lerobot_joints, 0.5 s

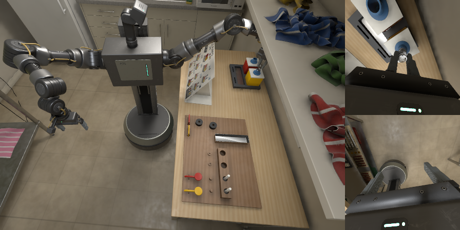R joints 137 33 -128 103 -73 35 152, 511 -300 154, 0 0 -100, 0 -100 0, 110. L joints 4 129 -70 59 -51 64 4, 87 852 176, -1 0 -100, 78 63 0, 22. Torso joints 612. Base. Camera 966 177 949, -54 5 -84, 6 100 2
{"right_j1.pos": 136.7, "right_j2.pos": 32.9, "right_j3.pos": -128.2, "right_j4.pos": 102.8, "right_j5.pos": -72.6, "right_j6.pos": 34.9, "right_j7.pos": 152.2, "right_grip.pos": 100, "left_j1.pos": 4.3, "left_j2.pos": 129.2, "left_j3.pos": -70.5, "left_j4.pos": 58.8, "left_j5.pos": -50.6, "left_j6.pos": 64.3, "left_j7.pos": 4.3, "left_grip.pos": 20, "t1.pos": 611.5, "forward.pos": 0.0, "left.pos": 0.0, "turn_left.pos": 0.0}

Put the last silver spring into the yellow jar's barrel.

{"right_j1.pos": 136.7, "right_j2.pos": 32.9, "right_j3.pos": -128.2, "right_j4.pos": 102.8, "right_j5.pos": -72.6, "right_j6.pos": 34.9, "right_j7.pos": 152.2, "right_grip.pos": 100, "left_j1.pos": 5.5, "left_j2.pos": 128.4, "left_j3.pos": -70.1, "left_j4.pos": 59.8, "left_j5.pos": -50.7, "left_j6.pos": 62.2, "left_j7.pos": 4.8, "left_grip.pos": 11, "t1.pos": 611.5, "forward.pos": 0.0, "left.pos": 0.0, "turn_left.pos": 0.0}
